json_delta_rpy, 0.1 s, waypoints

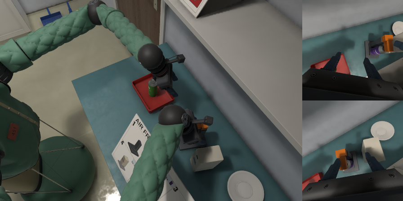R 868 -236 1005, 57 -3 -82, -7 -100 0, 75. L 833 -25 1020, 46 -14 -87, -29 -96 0, 70. Camera 625 -468 1761, 11 47 -87, 97 -24 0

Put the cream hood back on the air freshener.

{"right": {"position": {"x": -11.1, "y": -47.6, "z": -3.4}, "rotation": {"roll": -0.2, "pitch": 0.6, "yaw": 0.2}, "grip": 0.76}, "left": {"position": {"x": 0.8, "y": 0.0, "z": -0.8}, "rotation": {"roll": 0.0, "pitch": 0.1, "yaw": 0.1}}}
